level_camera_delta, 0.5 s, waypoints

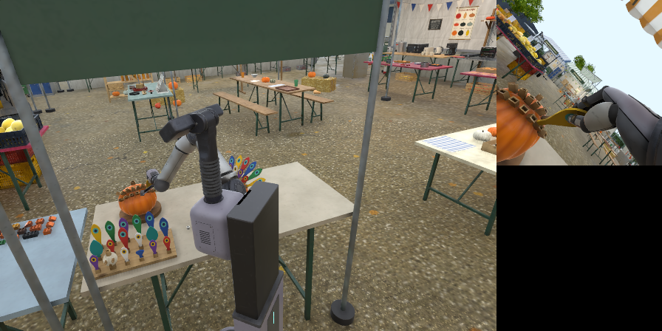R -530 677 1285, -37 72 58, -36 -69 63, 0, tips 13 34 104, 19 45 106, 4 45 104, -9 36 47. Base. Camera 936, -2 43 90, 100 5 0

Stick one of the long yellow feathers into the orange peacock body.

R500501499494508512500t508532481i496481490m500486492r500500500 B500500500
